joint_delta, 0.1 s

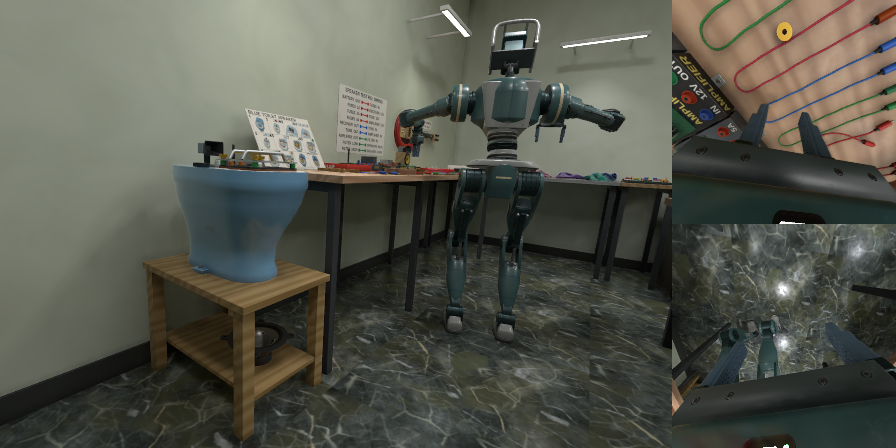R joints 58 66 -38 126 92 -115 55, 347 -298 1023, -1 0 -100, 0 -100 0, 110. L joints 69 57 -65 74 77 -94 -48, 519 426 917, -1 0 -100, -89 -46 1, 43. Torso joints 391. Base. Camera -1834 312 846, 95 26 -18, 27 -96 5

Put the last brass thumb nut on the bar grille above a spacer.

L506467502481489494586500 B500500500
